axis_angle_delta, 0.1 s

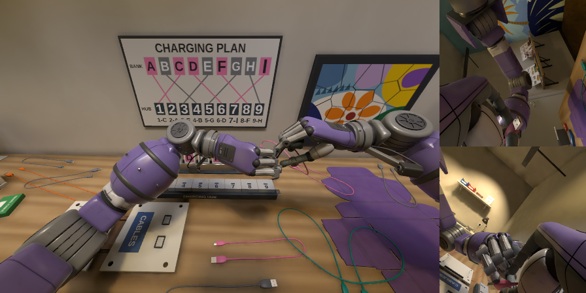R 481 -136 232, 9 71 -70, 3 70 71, 11, tips 15 28 124, 15 65 126, 7 43 74, -10 40 66. L 482 -127 214, 26 -92 -28, 91 33 -26, 4, tips 17 -33 106, 18 -60 107, 6 -45 65, -10 -42 58. Base. Head 0 33. Camera 200 0 442, 84 0 -54, 0 -100 0

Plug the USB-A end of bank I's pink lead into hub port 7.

right position: 0.1 0.7 -0.8; rotation: 0.64 -0.75 -0.17 0.4; gripper: 1.1; thumb: 0.0 0.0 0.0; index: 0.0 0.0 0.0; middle: 0.0 0.0 0.0; ring: 0.0 0.0 0.0
left position: 0.0 0.0 0.0; gripper: 0.0; thumb: 0.0 -0.3 -0.2; index: 0.1 0.3 -0.2; middle: 0.0 0.0 0.0; ring: 0.0 0.0 0.0
base: 0.0 0.0 0.0
